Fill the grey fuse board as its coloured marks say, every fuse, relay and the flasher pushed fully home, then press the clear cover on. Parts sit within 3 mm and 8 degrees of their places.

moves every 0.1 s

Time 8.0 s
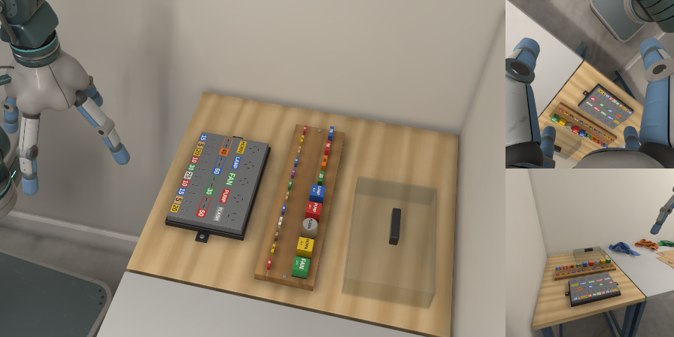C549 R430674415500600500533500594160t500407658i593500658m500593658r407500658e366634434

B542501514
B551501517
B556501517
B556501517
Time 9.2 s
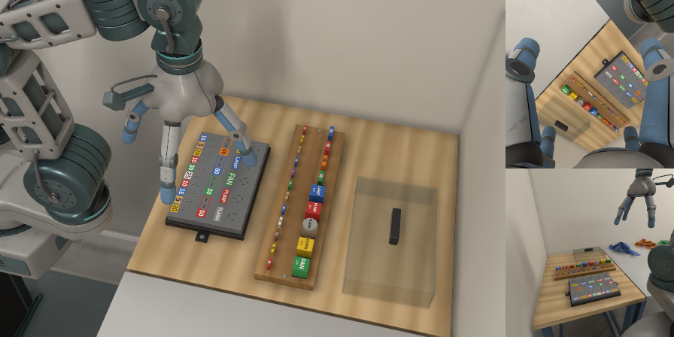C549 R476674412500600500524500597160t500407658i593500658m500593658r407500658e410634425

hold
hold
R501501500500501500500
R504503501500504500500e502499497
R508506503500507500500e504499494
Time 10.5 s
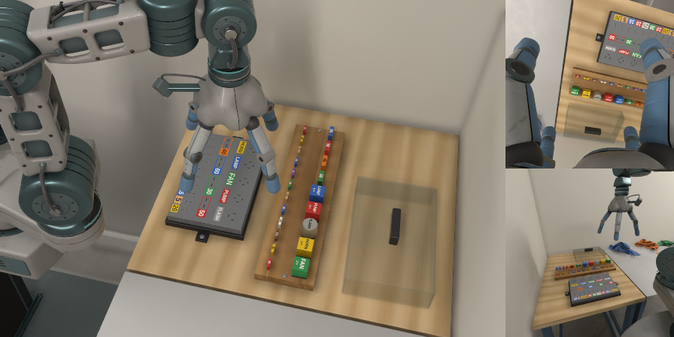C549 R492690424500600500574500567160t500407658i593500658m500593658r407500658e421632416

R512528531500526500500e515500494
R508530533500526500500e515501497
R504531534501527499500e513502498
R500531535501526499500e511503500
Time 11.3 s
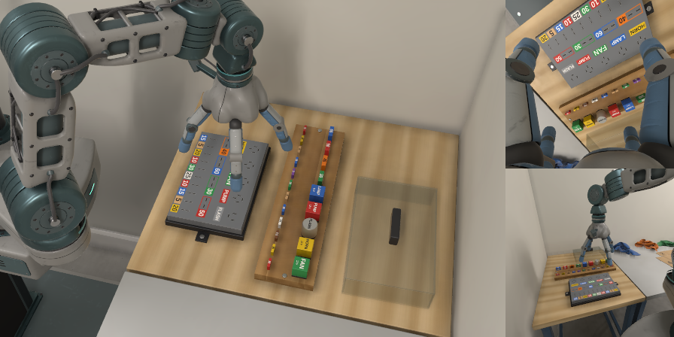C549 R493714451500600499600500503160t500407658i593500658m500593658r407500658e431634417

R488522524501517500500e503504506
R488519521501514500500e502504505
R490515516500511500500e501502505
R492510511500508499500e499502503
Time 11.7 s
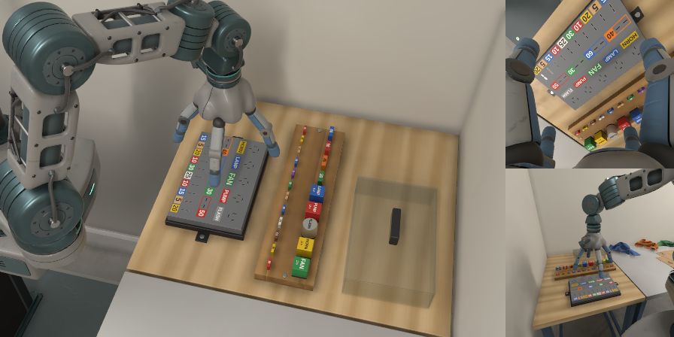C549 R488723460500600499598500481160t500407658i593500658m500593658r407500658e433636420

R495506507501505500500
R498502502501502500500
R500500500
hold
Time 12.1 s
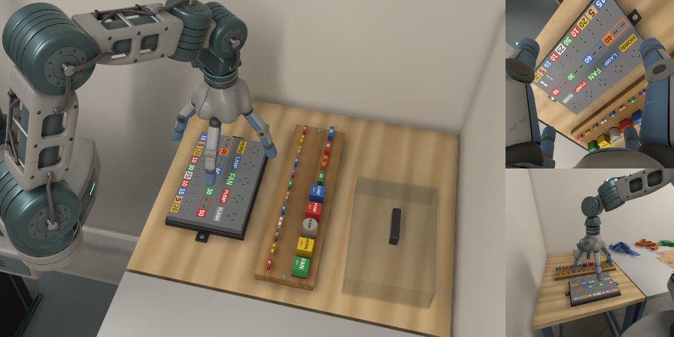C549 R486724462500600500597500477160t500407658i593500658m500593658r407500658e432636420

hold
hold
Ri504500498r496500498
Ri513500494r487500494
Ri519500490r481500490
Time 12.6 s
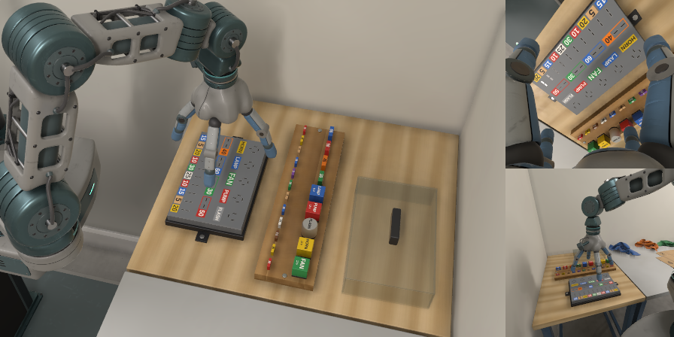C549 R486724462500600500597500477160t500407658i601500654m500593658r399500654e432636420

Ri520500488r480500488
Ri518500487r482500487
Ri513500490r487500490
Ri509500493r491500493
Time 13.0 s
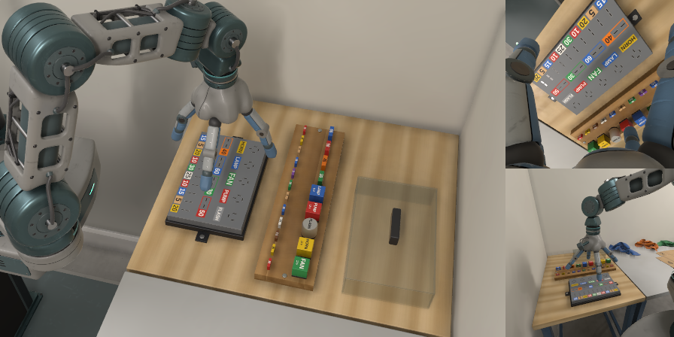C549 R486724462500600500597500477160t500407658i621500641m500593658r379500641e432636420

hold
Rt500503500m500497500
R501501500500501500500t500512500m500488500
R502501501500503500500t500512500
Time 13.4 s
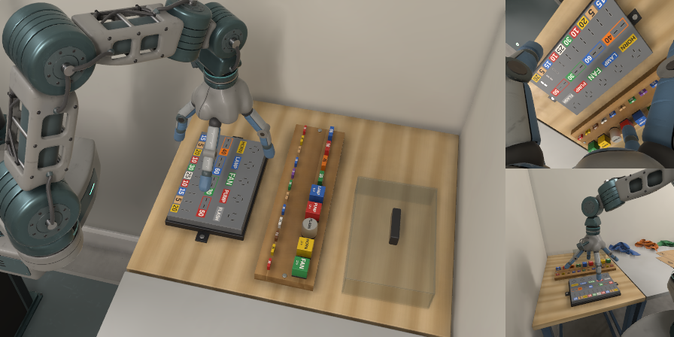C549 R487724462500600500597500476152t500415658i624500638m500586658r376500638e433636420

R505502502500506500500t500511500m500489500
R507503502500508500500t500511499m500490499
R509505503500511499500t500511500m500489500
R511506504501514499500t500511500m500489500
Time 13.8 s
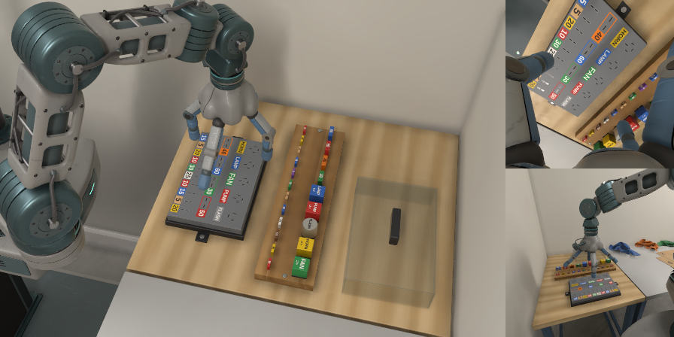C549 R490726463501600500593499462125t500429658i624500638m500573658r376500638e435637421

R513507506501516499500t500512500m500489500
R515508506500518499500t500511500m500489500
R516509506500520499500t500511500m500489500
R517509506501521499500t500512500m500489500
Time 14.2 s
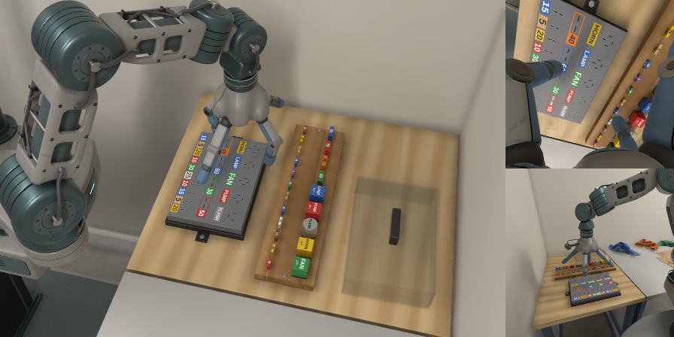C549 R496730466502600500579499438098t500443658i624500638m500560658r376500638e440639425

R518509507501522499500t500512500m500489500
R519510508501523499500t500512500m500488500
R519510508501524498500t500512500m500488500
R519510507501524498500t500513500m500488500
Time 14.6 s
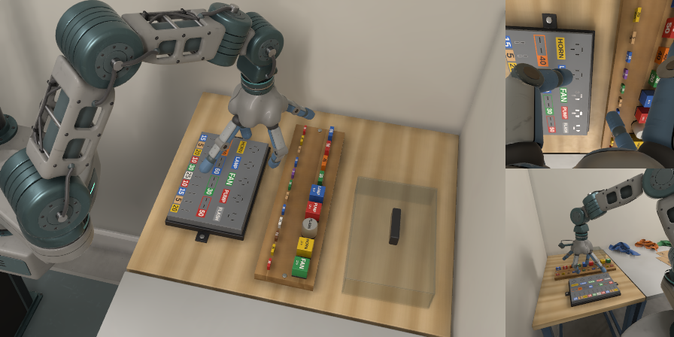C549 R505734469504600501553499415069t500458658i624500638m500547658r376500638e446642430

R519510507501524498500t500513500m500487500
R520510507500523499500t500513500m500487500
R519510507500523499500t500513500m500487500
R518510507501522499500t500513500m500487500
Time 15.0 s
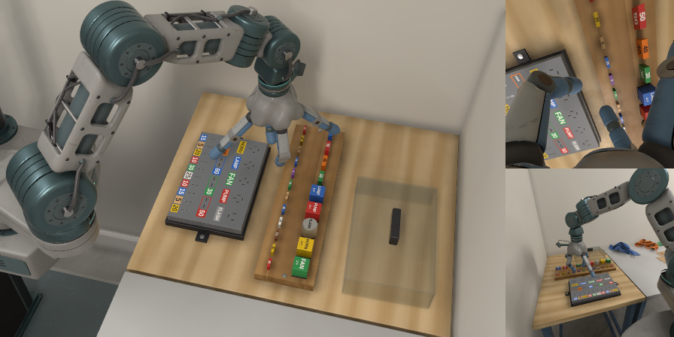C549 R512738471504600500524499403041t500473658i624500638m500533658r376500638e453645435

R517509507501521498500t500513500m500487500
R516508506501519498500t500506499m500487499
R514507506500517499500m500492499
R513506505500516499500t500505498i499500501m500494497r501500501
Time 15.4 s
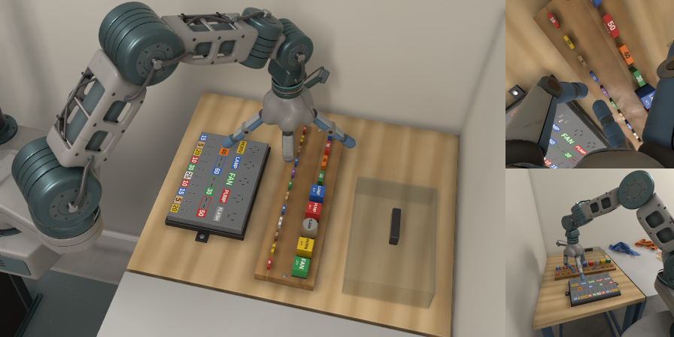C549 R519741474506600499495499400016t500484657i624500638m500519657r376500638e459649439

R511506504500513499500t500503500i500500499m500495500r500500499e507509505
R509505503501511499500i500500499r500500499
R506503502501508499500i501500499r499500499
R504502502500505499500t500502500i500500501m500498499r500500501
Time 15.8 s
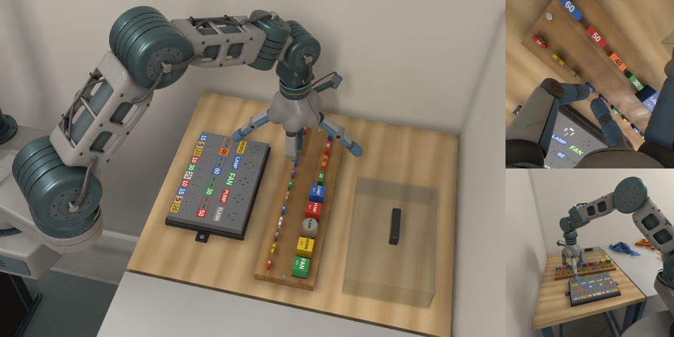C549 R523743476507600499477500403009t500487657i624500637m500514657r376500637e462652441

Rt500500501i500500501m500499500r500500501
Rt500499500
Rt500499500
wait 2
R500502499
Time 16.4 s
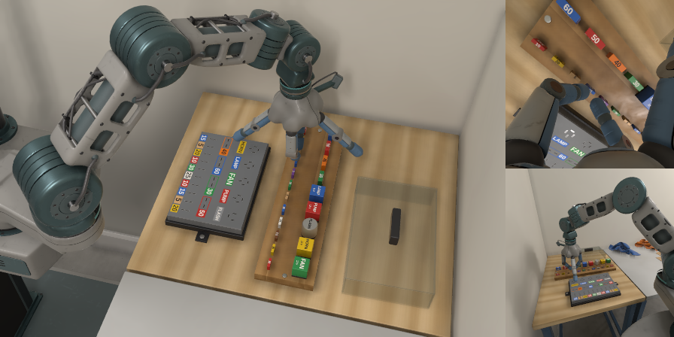C549 R523744476507600498476500403008t500486657i624500638m500514657r376500638e462652441

R500504498
R500505498
R500505499
R500505500
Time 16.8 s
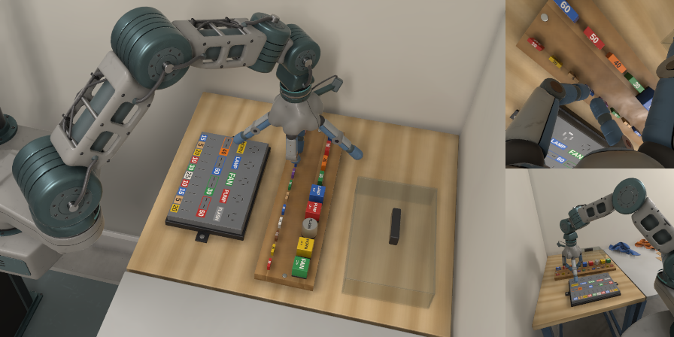C549 R523745475507600498477500403008t500486657i624500638m500514657r376500638e462653441

R500505500
R500505500
R500505500
R500505500
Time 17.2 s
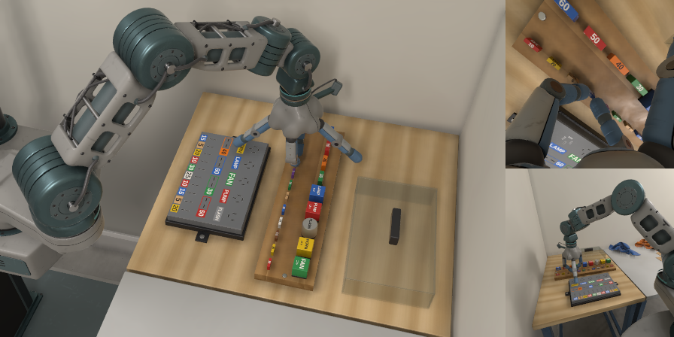C549 R523748475507600498477500403008t500486657i624500638m500514657r376500638e463653442

R500505500
R500505499
R500499500
R500499500
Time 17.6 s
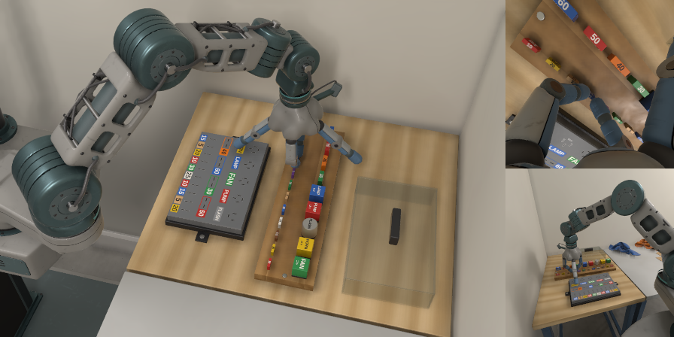C549 R523748475507600498477500403008t500486657i624500638m500514657r376500638e463653442

hold
hold
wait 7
R500500499
R500499499t500500501m500500501
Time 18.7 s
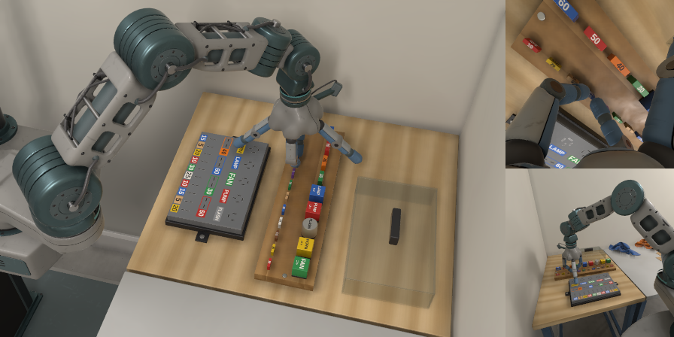C549 R523748475507600498477500403008t500486657i624500638m500514657r376500638e463653442

hold
hold
hold
hold
Rt500500499m500500499
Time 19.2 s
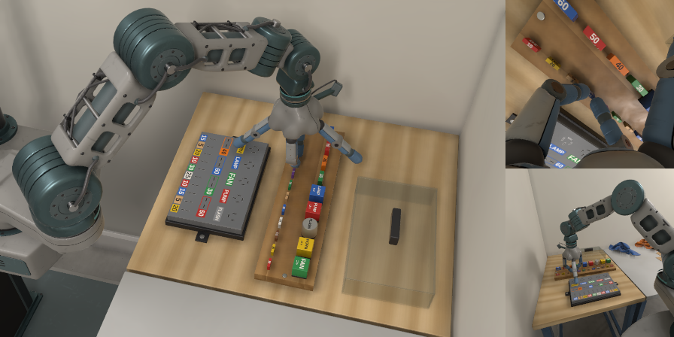C549 R523748475507600498477500403008t500486658i624500638m500514658r376500638e463653442

hold
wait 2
Rt500505500m500495500
hold
Rt500505500m500495500
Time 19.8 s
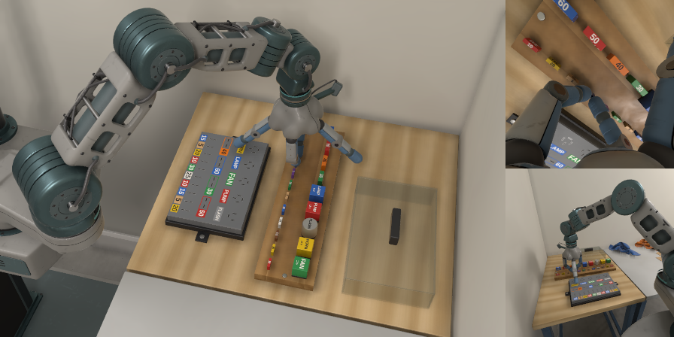C549 R523748475507600498477500403000t500491657i624500638m500510657r376500638e463653442

Rt500505500m500495500
Rt500502499m500497498
Rt500503497i497500503m500494496r503500503
Rt500503497i494500505r506500505
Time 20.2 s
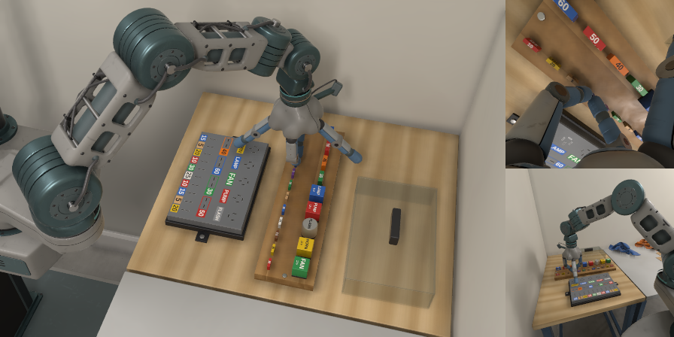C549 R523748475507600498477500403000t500491657i622500640m500510657r378500640e463653442

Ri493500506r507500506
Ri494500505r506500505
Ri493500505r507500505
hold
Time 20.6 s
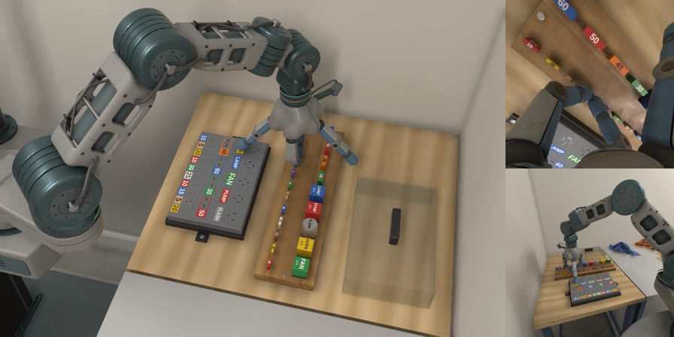C549 R523748475507600498477500403000t500491657i616500645m500510657r384500645e463653442

R500495500
R499487500i495500503r505500503
R499483500i495500503r505500503
R498485501500498500500
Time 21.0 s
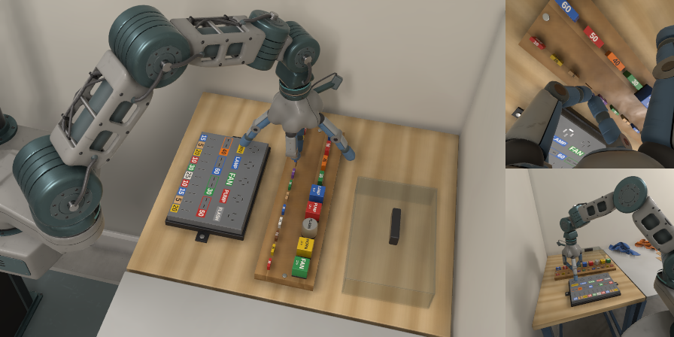C549 R523743475507600498477500403000t500491657i609500650m500510657r391500650e462652441

R491490503500491501500
R481495507500480501500
R470498510500469500500
R461500512500460500500
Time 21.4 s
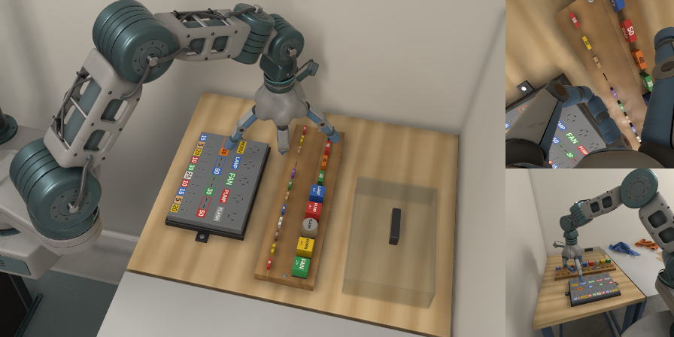C549 R514741478507600501511500401000t500491657i608500650m500510657r392500650e457648440

R454500515500454500500
R451500516500451500500
R451500516500450501500
R453500515500451501500
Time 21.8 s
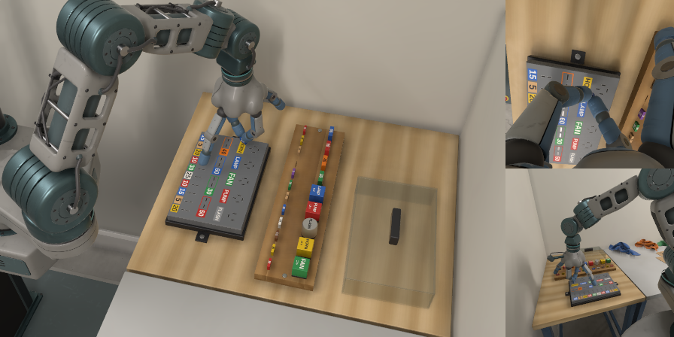C549 R493741485505600505574500433000t500491657i608500650m500510657r392500650e446643437

R458501514500457501500
R465502511500464501500
R476503508500475501500
R487503505500487500500
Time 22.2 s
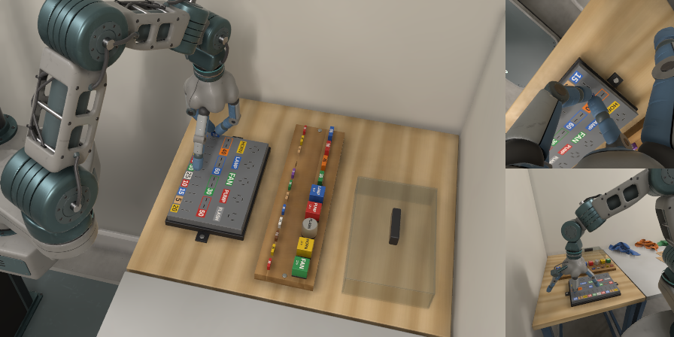C549 R480742490502600507596500474000t500491657i608500650m500510657r392500650e440640436

R495503502500495500500
hold
R500501500500500501500
hold
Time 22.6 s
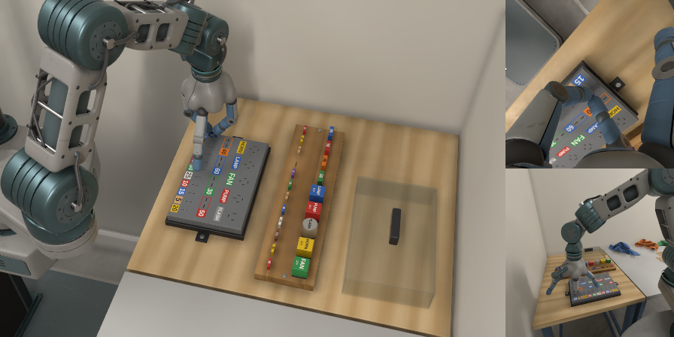C549 R479743490502600507597500476000t500491657i608500650m500510657r392500650e440640437

hold
R500501500
R500502499
R500504499
R500506500e501505500
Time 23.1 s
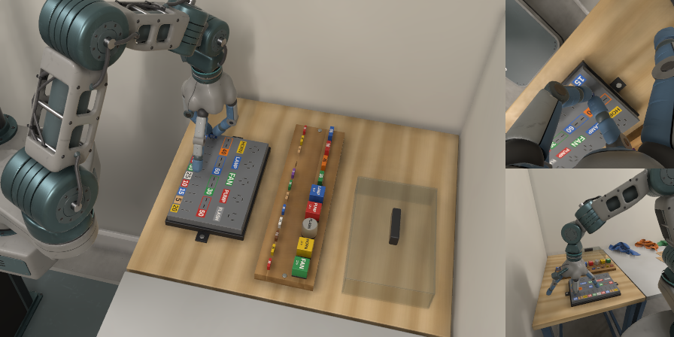C549 R479743490502600507597500476000t500491657i608500650m500510657r392500650e440640437

R500509500
R500511500
R500513499
R500514499
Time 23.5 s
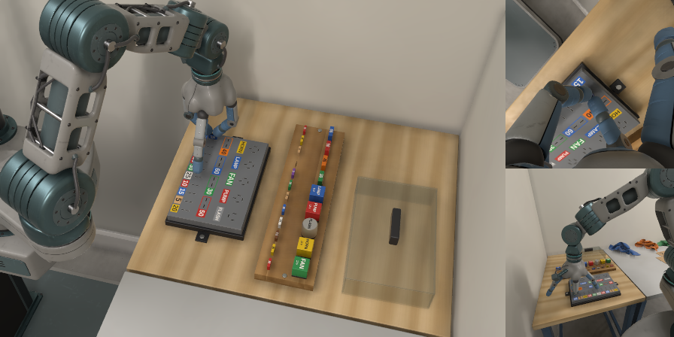C549 R479744490502600507597500476000t500491657i608500650m500510657r392500650e441642437

hold
R500511499
hold
hold
R500505499t500503499i501500500m500495498r499500500
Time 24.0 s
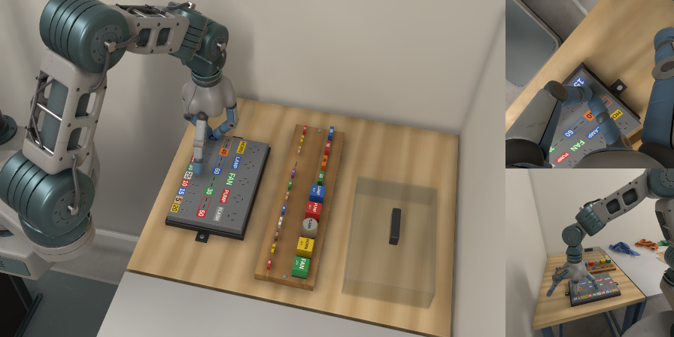C549 R479745490502600508597500476000t500491657i608500650m500510657r392500650e441642437

R500500499t500499500i507500495m500500499r493500495
R500499500t500495500i513500491m500505500r487500491
R500499500t500493501i514500489m500506501r486500489
R500498500t500494501i511500491m500506501r489500491
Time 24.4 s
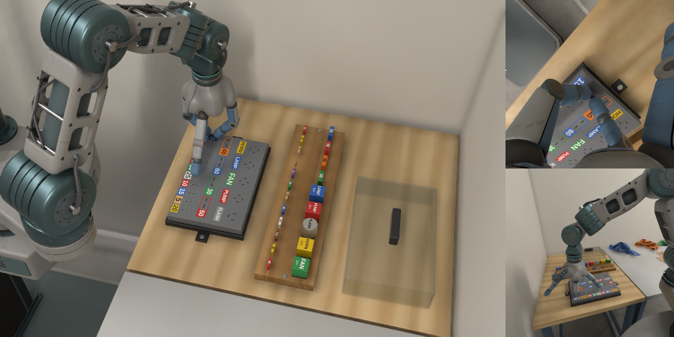C549 R479745490501600507597500476007t500487657i619500643m500513657r381500643e440642437

hold
R500497500i502500498r498500498
R501494500
R504491499500504500500
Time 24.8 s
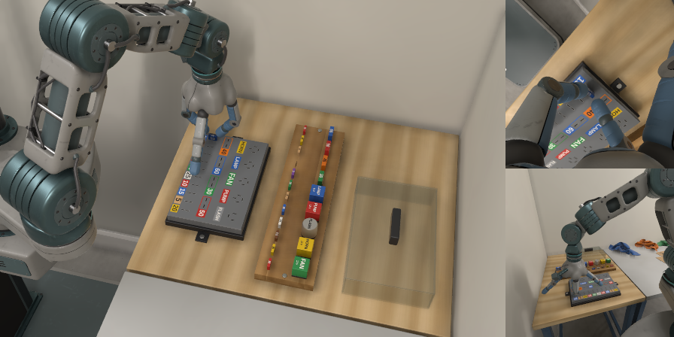C549 R479744490502600507597500476013t500484658i624500638m500516657r376500638e440641437

R509491498500509500500
R520493497500519500500
R530496496500530500500
R540499494500540500500
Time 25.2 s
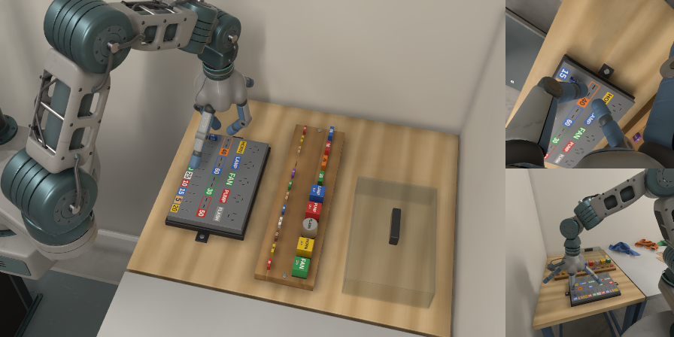C549 R487740489503600506587500451014t500484658i624500638m500516657r376500638e443642437

R547500493500546500500
R551500493500550500500
R552500493500551499500
R549500493499548499500e527517513
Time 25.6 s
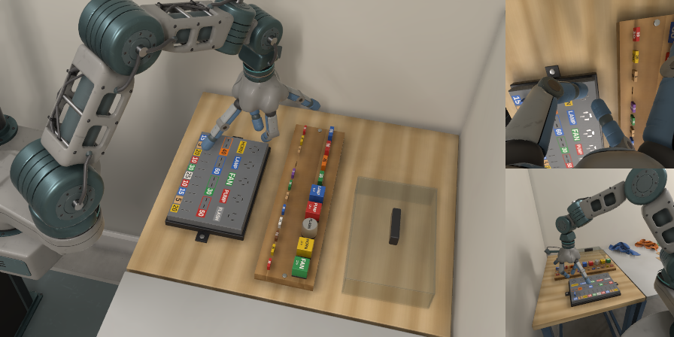C549 R505740486505600503542501409014t500484658i624500638m500516657r376500638e453646442

R544501493499544500500
R535503494500535499500
R526506497500525499500
R514510498500514499500
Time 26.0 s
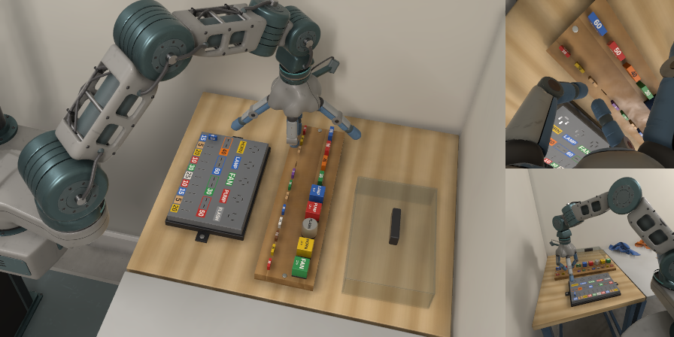C549 R524741483506600499481500402014t500484658i624500638m500516657r376500638e463653446

R505515499
R501515500
R500512500
R500506500
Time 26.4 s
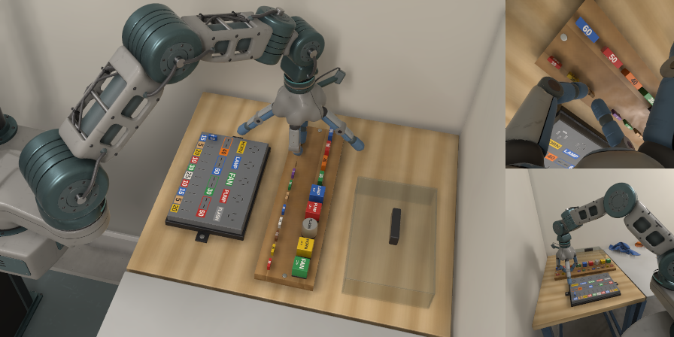C549 R525747483506600498476500403014t500483658i624500638m500516657r376500638e465655447

R499502500
hold
hold
Rt500506500m500495500
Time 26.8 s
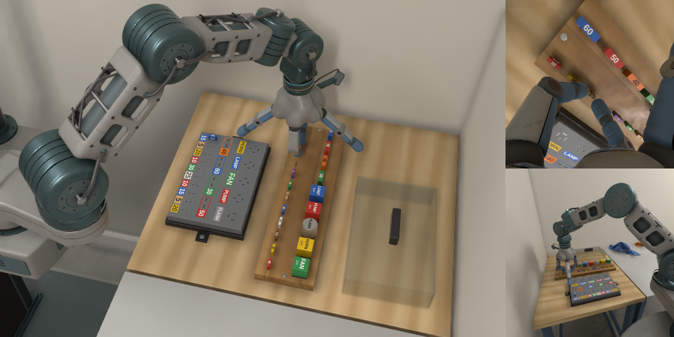C549 R525748483506600498477500403013t500484658i624500638m500516657r376500638e465655447

hold
Rt500506500m500495500
Rt500506500m500495500
Rt500505500m500495500
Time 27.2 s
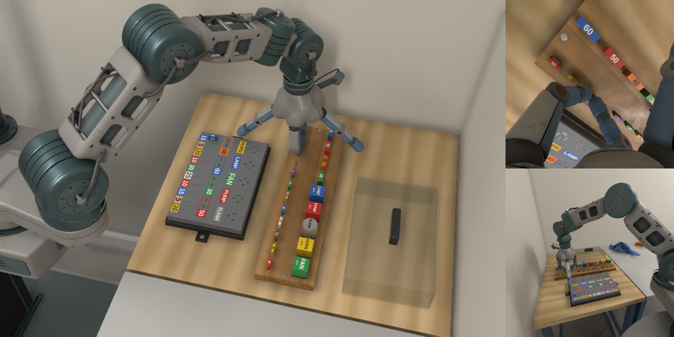C549 R525748483507600498477500403001t500491658i624500638m500511657r376500638e465655447

Rm500495500
R500501499t500503498m500497498
Rt500505497i495500505m500494496r505500505
Ri493500506r507500506
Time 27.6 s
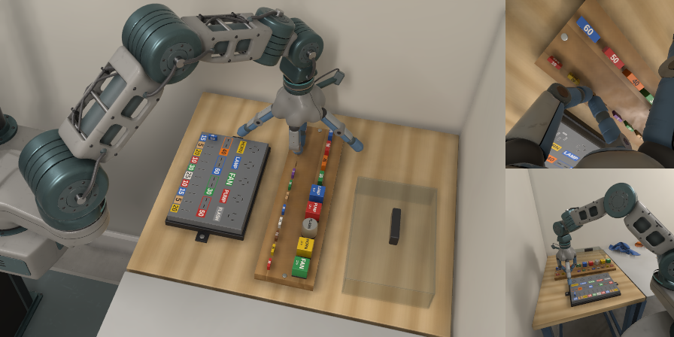C549 R525748483507600498477500403000t500492658i622500640m500510658r378500640e465655447

R500501499500501500500t500505497
Ri494500505r506500505
Ri494500505r506500505
R500499499
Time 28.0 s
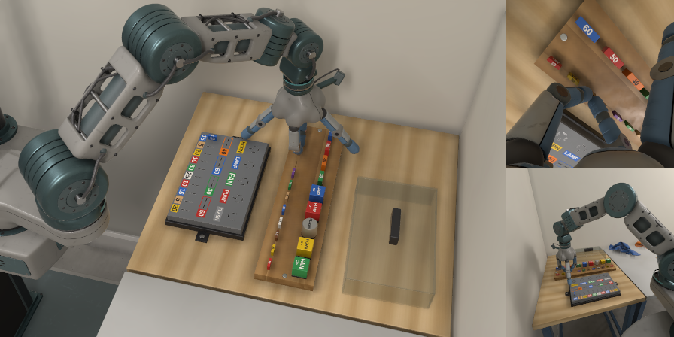C549 R525748483507600499476500403000t500492658i614500647m500510658r386500647e465655447

R500492500i499500501r501500501
R500484500500499500500
R497483500500496500500m500495497
R491488500500492500500i501500499r499500499
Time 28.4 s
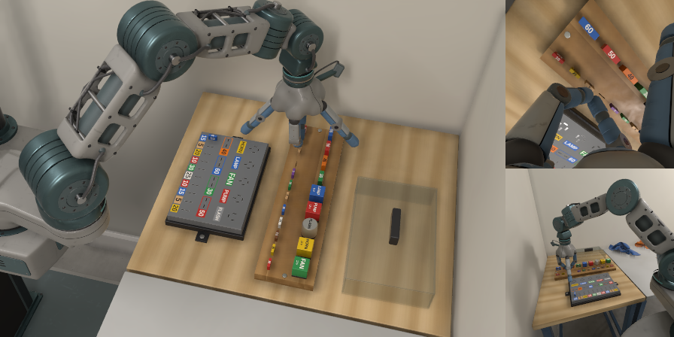C549 R524742483507600499480500402000t500493657i614500647m500509657r386500647e464653446

R481493501500482500500
R470497501500472500500
R460499501500463500500
R454500501500456500500
